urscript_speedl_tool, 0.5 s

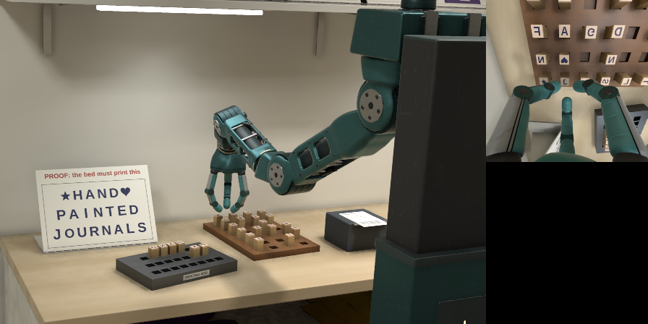R -15 567 2003, 0 100 0, -1 0 -100, 25, tips 0 -21 153, 18 10 153, -18 10 153. Base. Camera 649, 1 22 98, 100 -5 0

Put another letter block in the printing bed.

speedl(in_tool([0.001, -0.008, 0.014, -0.01, -0.01, 0.01]), a=5)
rq_move(212)
set_thumb([0.000, 0.000, 0.000])
set_index([0.000, 0.000, 0.000])
set_middle([0.000, 0.000, 0.000])
set_base([0.000, 0.000, 0.000])
